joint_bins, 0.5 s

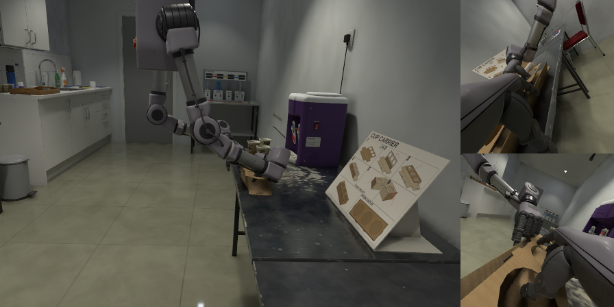R joints 10 4 55 -110 83 79, 395 -58 785, -15 47 -87, 17 88 45, 58, tips 17 3 124, 26 109 123, 5 44 74, -11 40 66, -27 38 59. L joints -12 -1 86 -124 65 84, 339 26 778, 12 -27 -96, -27 92 -29, 68, tips 15 13 123, 25 -96 127, 5 -44 74, -11 -40 66, -27 -37 60. Torso joints 521. Base. Camera -81 -1243 1192, 29 93 -25, 96 -28 5

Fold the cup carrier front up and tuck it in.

127 127 134 117 126 135 163 128 128 128 128 128 128 128 128 128 128 128 128 128 128 128 128 128 128 128 128 128 181 128 128 128 128 127 127 128 128 128 128 128 128 128 128 128 128 128 128 128
